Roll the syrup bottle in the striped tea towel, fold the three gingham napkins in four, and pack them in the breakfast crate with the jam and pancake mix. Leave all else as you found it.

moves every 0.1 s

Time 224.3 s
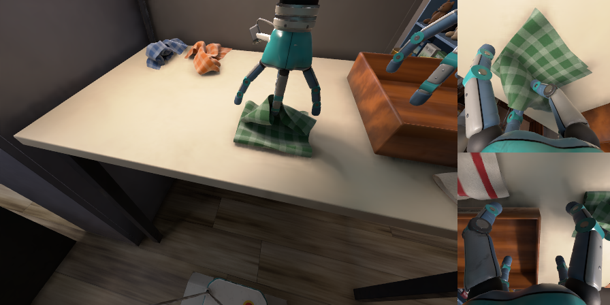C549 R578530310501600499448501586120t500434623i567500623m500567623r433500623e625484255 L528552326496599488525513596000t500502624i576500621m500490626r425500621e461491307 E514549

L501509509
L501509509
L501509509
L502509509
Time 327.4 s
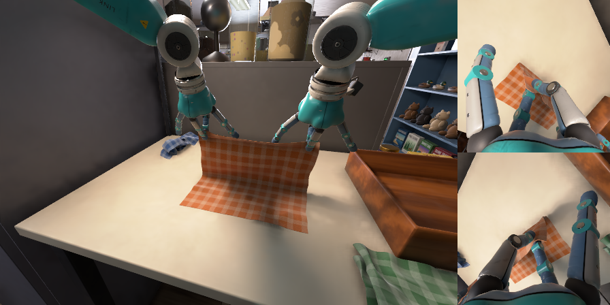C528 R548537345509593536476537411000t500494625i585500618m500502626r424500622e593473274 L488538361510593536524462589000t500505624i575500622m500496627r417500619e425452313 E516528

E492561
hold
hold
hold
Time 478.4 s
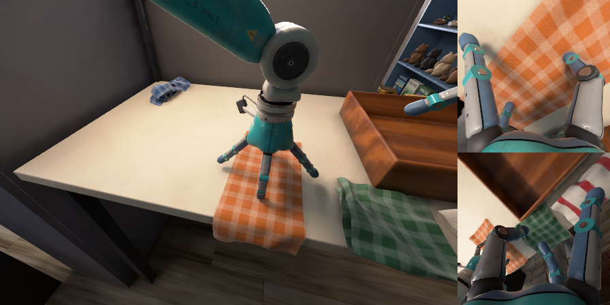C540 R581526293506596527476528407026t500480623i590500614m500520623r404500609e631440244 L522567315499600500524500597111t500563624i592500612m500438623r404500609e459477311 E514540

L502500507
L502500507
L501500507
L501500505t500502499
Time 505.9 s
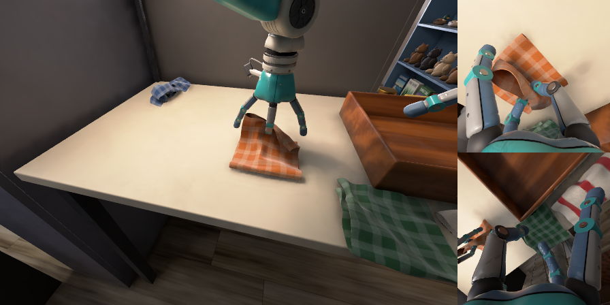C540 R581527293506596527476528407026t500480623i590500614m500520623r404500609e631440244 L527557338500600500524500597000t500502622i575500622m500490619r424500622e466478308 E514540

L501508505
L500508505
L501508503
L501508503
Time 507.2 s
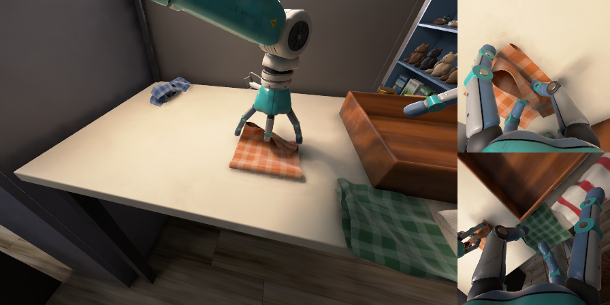C540 R581527293506596527476528407026t500480623i590500614m500520623r404500609e631440244 L528565341500600500524500597000t500502622i575500622m500491619r424500622e471485304 E514540

L500498500503500500500t500493495i503500499m500508495r498500499
L500498501506500499500t500509500i511500495m500495500r490500495
L500498502507500498500t500526502i514500492m500480504r485500491
L500498502507500498500t500529502i517500489m500474504r482500488
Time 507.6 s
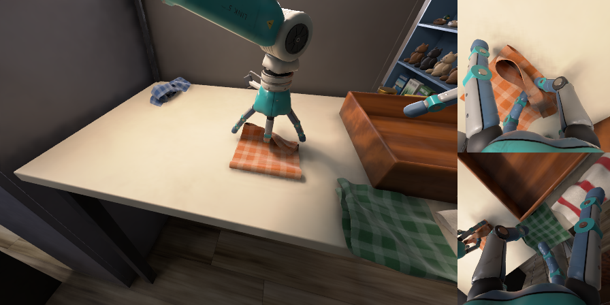C540 R581527293506596527476528407026t500480623i590500614m500520623r404500609e631440244 L528564342502600508524492597021t500516623i585500617m500482621r414500617e469483306 E514540

L501497502507500498500t500526501i513500490
L501497502507500499500
L501497502507500499500
L502497502506500498500t500502500
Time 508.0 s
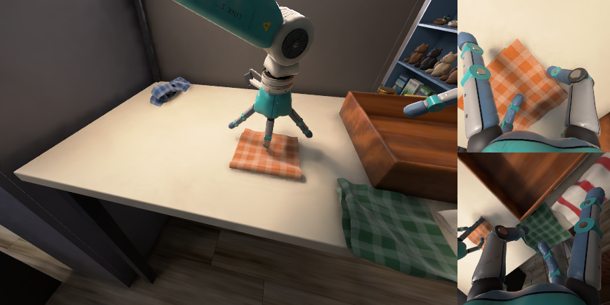C540 R581527293506596527476528407026t500480623i590500614m500520623r404500609e631440244 L529564344504598518523481595057t500536623i593500611m500465623r405500609e466480307 E514540

L502497502507500498500i502500498r499500499
L501497502507500498500i502500498
L501497502507500499500i502500498
L503497502506500499500i502500498
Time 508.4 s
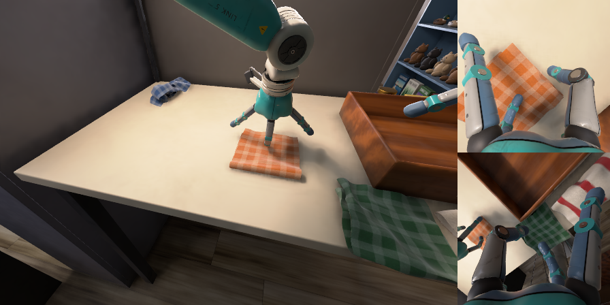C540 R581527293506596527476528407026t500480623i590500614m500520623r404500609e631440244 L530563345506596528523471593058t500536623i592500612m500464623r404500609e465478308 E514540

L506497502504500499500i502500498
L507498502i502500498
L507498503
L506498504
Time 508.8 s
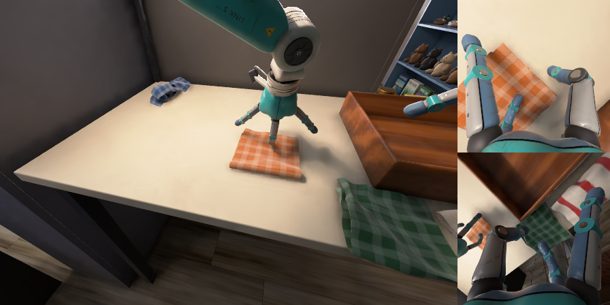C540 R581527293506596527476528407026t500480623i590500614m500520623r404500609e631440244 L533563347507595530523469592058t500536623i590500614m500464623r404500608e468479307 E514540

L507498504
L508498504
L508498503
L507498503
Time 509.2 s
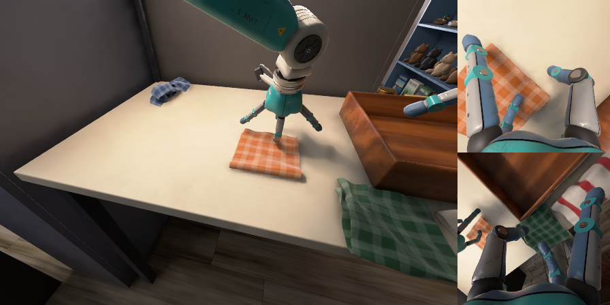C540 R581527293506596527476528407026t500480623i590500614m500520623r404500609e631440244 L536562349507595530523469592058t500536623i590500614m500464623r404500608e472481304 E514540

L508498502
L508498502
L507499502
L507499503
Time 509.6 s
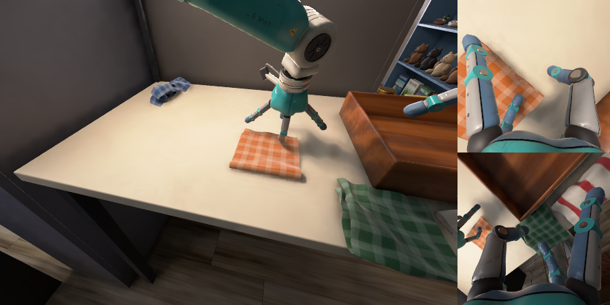C540 R581527293506596527476528407026t500480623i590500614m500520623r404500609e631440244 L539562350507595530523469592058t500536623i590500614m500464623r404500608e477483301 E514540

L507497503
L507496503
L506495502
L504494501
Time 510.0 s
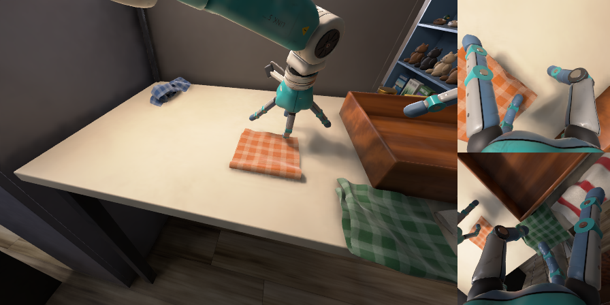C540 R581527293506596527476528407026t500480623i590500614m500520623r404500609e631440244 L542561351507595530523469592058t500536623i590500614m500464623r404500608e482486296 E514540

L501491501
L500488500
L500485500
L500484499
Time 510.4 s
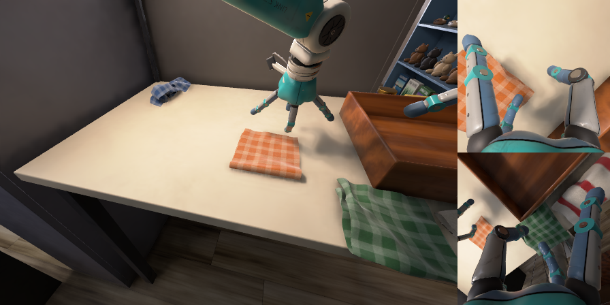C540 R581527293506596527476528407026t500480623i590500614m500520623r404500609e631440244 L543557352507595530523469592058t500536623i590500614m500464623r404500608e481483297 E514540

L500489499
hold
hold
L491498493497500500500
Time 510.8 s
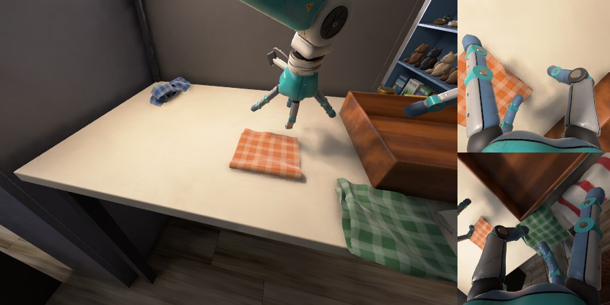C540 R581527293506596527476528407026t500480623i590500614m500520623r404500609e631440244 L542555351507595530523469592058t500536623i590500614m500464623r404500608e480481299 E514540

L483498487494500501500
L478499485493500502500
L481500484493500502500
L483500485493500502500
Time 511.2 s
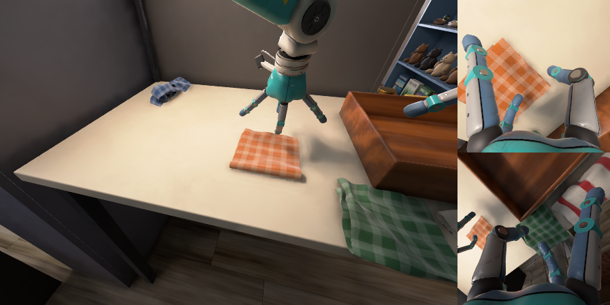C540 R581527293506596527476528407026t500480623i590500614m500520623r404500609e631440244 L534555345504598521523479595058t500536623i590500614m500464623r404500608e470476306 E514540

L484500486493500501500
L484501486493500501500
L486502487493500502500
L488503486494500502500
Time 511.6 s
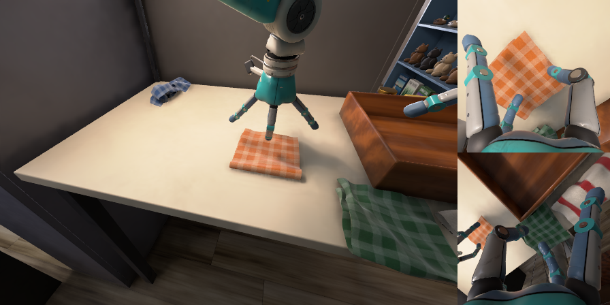C540 R581527293506596527476528407026t500480623i590500614m500520623r404500609e631440244 L528557340502599511523489597058t500536623i590500614m500464623r404500608e464475309 E514540

L488504486495500501500
L488506487495500501500
L489507488495500501500
L492507490495500501500
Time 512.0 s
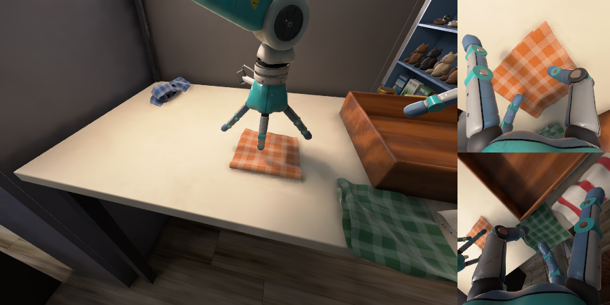C540 R581527293506596527476528407026t500480623i590500614m500520623r404500609e631440244 L523560334501600503524497597058t500536623i590500614m500464623r404500608e459476311 E514540

L495508493496500501500
L497508496
L498507497
L499507498
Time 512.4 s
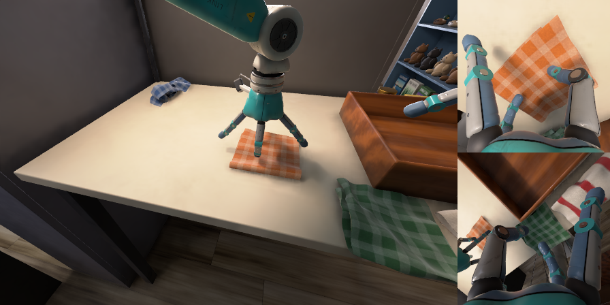C540 R581527293506596527476528407026t500480623i590500614m500520623r404500609e631440244 L522564333500600501524499597058t500536623i590500614m500464623r404500608e459479310 E514540

L499507499
L499507500
L500507500
L500504499
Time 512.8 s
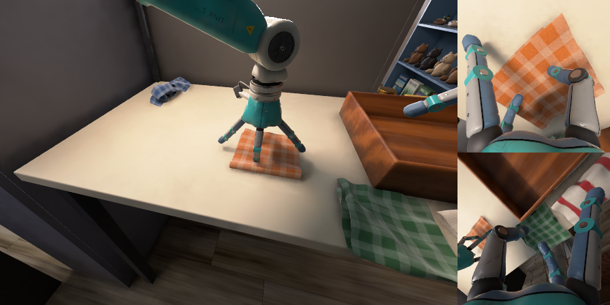C540 R581527293506596527476528407026t500480623i590500614m500520623r404500609e631440244 L522567333500600501524499597058t500536623i590500614m500464623r404500608e460481310 E514540

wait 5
Lt500499500
hold
hold
L500500499
hold
hold
L501500497m500499501
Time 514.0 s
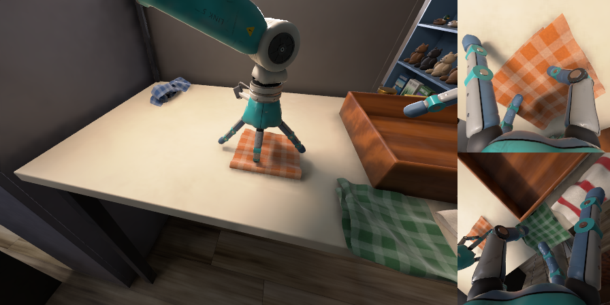C540 R581527293506596527476528407026t500480623i590500614m500520623r404500609e631440244 L522567333500600501524499597057t500535623i590500614m500465623r404500608e460482310 E514540

L503499492
L504499487
L505500485
L505500486499500501500
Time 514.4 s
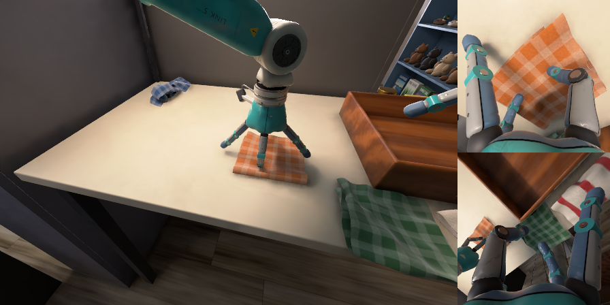C540 R581527293506596527476528407026t500480623i590500614m500520623r404500609e631440244 L523567328500600500524500597056t500535623i590500614m500466623r404500608e460481310 E514540

L504499486
L504499485m500497501
L503499485
L503499486t500500501
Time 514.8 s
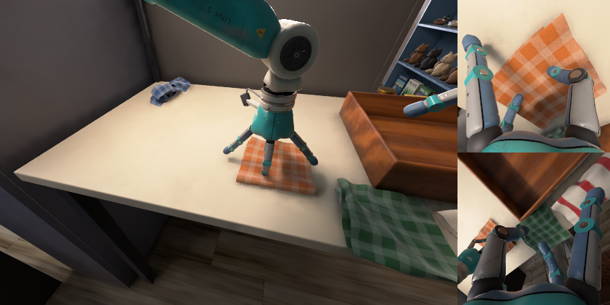C540 R581527293506596527476528407026t500480623i590500614m500520623r404500609e631440244 L525567322499600500524500597057t500535623i590500614m500465624r404500608e461480309 E514540

L502500487m500497500
L502500486
L501500485
L500500486t500500499
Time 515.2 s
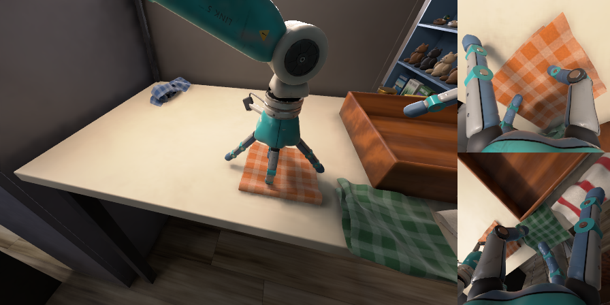C540 R581527293506596527476528407026t500480623i590500614m500520623r404500609e631440244 L526567317500600500524500597059t500536624i590500614m500463623r404500608e461479309 E514540

L500500486
L500499486m500499500
L500499486t500499500m500499500
L499499486t500499500
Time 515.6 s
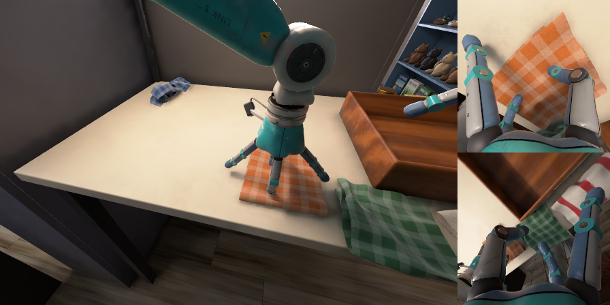C540 R581527293506596527476528407026t500480623i590500614m500520623r404500609e631440244 L526567311499600500524500597059t500536623i590500614m500463623r404500608e461479310 E514540

L499499486
L499499486m500499500
L500499486m500501500
L499500486
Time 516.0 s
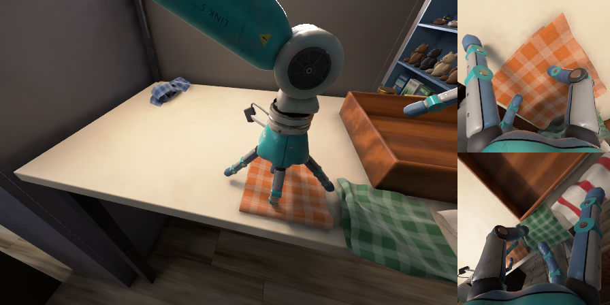C540 R581527293506596527476528407026t500480623i590500614m500520623r404500609e631440244 L526567305500600500524500597059t500536623i590500614m500464623r404500608e462478310 E514540

L498500486
L498499486
L498500486t500499500
L498500488m500499500
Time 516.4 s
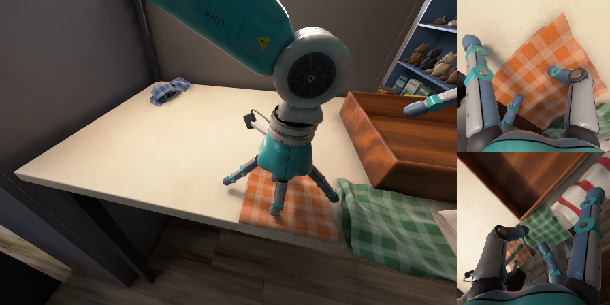C540 R581527293506596527476528407026t500480623i590500614m500520623r404500609e631440244 L525567300500600500524500597058t500536623i590500614m500465623r404500608e462477310 E514540

hold
hold
hold
L499500498
L498499495
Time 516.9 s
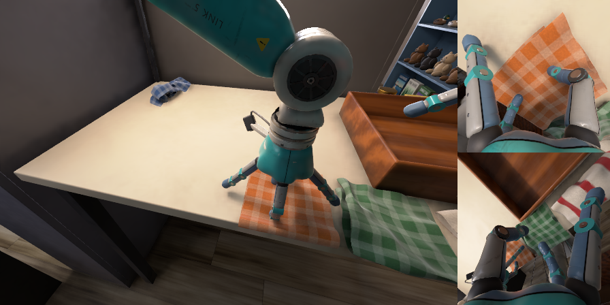C540 R581527293506596527476528407026t500480623i590500614m500520623r404500609e631440244 L525567299500600500524500597058t500536623i590500614m500465623r404500608e462477310 E514540

L498499494
L498500493t500499500
L498500494
hold
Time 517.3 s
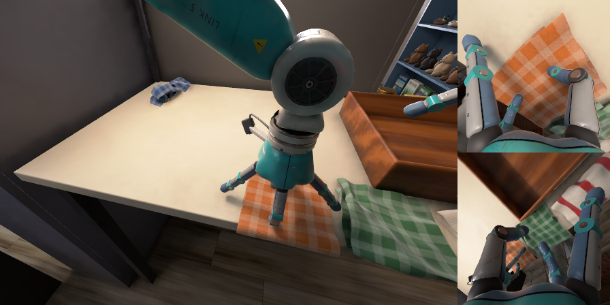C540 R581527293506596527476528407026t500480623i590500614m500520623r404500609e631440244 L524567296500600500524500597058t500536623i590500614m500464623r404500608e462477310 E514540

hold
Lm500499501
hold
L500498499
L500494499
L500489499
L500486500
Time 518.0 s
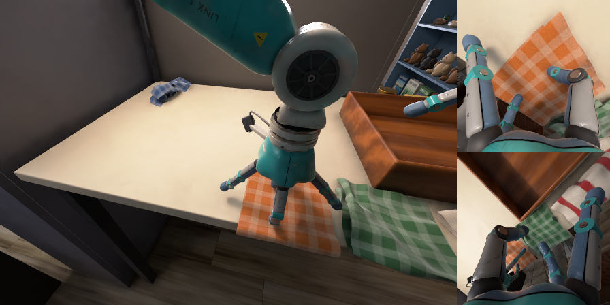C540 R581527293506596527476528407026t500480623i590500614m500520623r404500609e631440244 L524565296500600500524500597058t500535623i590500614m500464624r404500608e461476310 E514540

L499485500501502499500t500501500m500501499
L497483501503505500500
L494481504504508500500
L490480506505509500500
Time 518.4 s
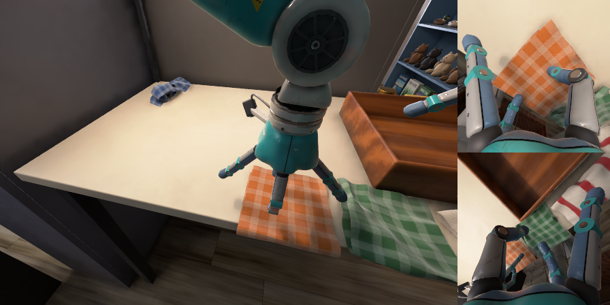C540 R581527293506596527476528407026t500480623i590500614m500520623r404500609e631440244 L523558297500600503530497595057t500536623i590500614m500465623r404500608e460470311 E514540

L485480508505509500500
L483479511505508501500
L481479512504508501500
L481481512504509500500
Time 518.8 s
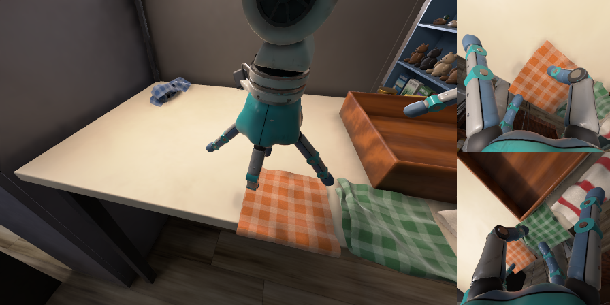C540 R581527293506596527476528407026t500480623i590500614m500520623r404500609e631440244 L516550302500599510542491590058t500536623i590500614m500465623r404500608e453462313 E514540

L481482513505509501500
L482484513505509502500
L482485512504510503500
L481486513503510503500
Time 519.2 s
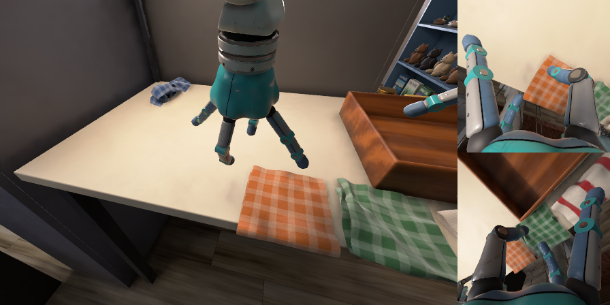C540 R581527293506596527476528407026t500480623i590500614m500520623r404500609e631440244 L508543308500599517555486583058t500536623i590500614m500465623r404500608e445455314 E514540

L480486514504509503500
L479486515504509504500
L478487516504510504500
L478487517504510503500e481485497
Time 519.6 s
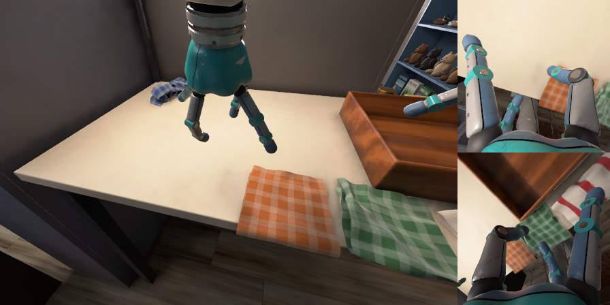C540 R581527293506596527476528407026t500480623i590500614m500520623r404500609e631440244 L499538315498597522567485573058t500536623i590500614m500465623r404500608e437450314 E514540

L477488517504509503500
L476488517503509503500
L475489519504509504500
L475490520504510504500
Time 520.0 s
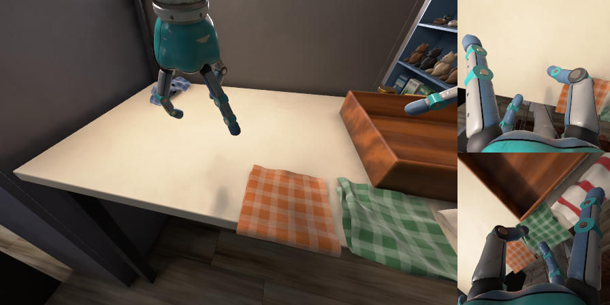C540 R581526293506596527476528407026t500480623i590500614m500520623r404500609e631440244 L489533323497596528577485562058t500536623i590500614m500465623r404500608e428444312 E514540

L474491520504510503500
L473491521504509503500
L477492518503508503500
L487495510
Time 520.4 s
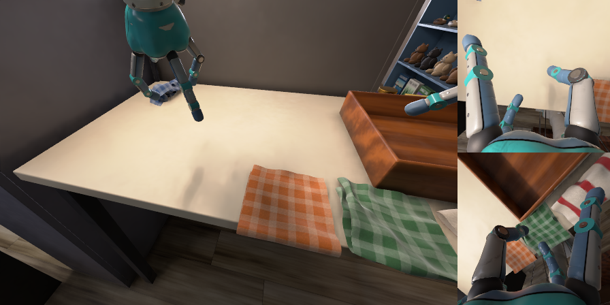C540 R581526293506596527476528407026t500480623i590500614m500520623r404500609e631440244 L478530332496594533585486550058t500536623i590500614m500465623r404500608e417441310 E514540

hold
L500499499501500500500
hold
hold
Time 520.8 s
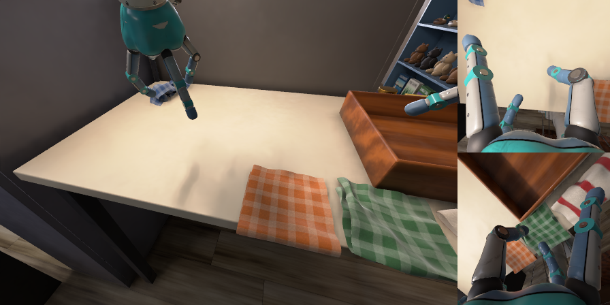C540 R581526293506596527476528407026t500480623i590500614m500520623r404500609e631440244 L477530333496594534586485549058t500536623i590500614m500465623r404500608e416441309 E514540

B503500500
B514500500
B528500500
B540500500
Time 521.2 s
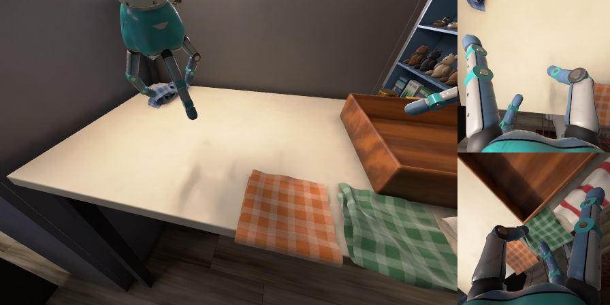C540 R581526293506596528476529407026t500480623i590500614m500520623r404500609e631440245 L477529333497594535586485549058t500536623i590500614m500465623r404500608e417441311 E514540

B546500500
B544500500
B533500500
B518500500
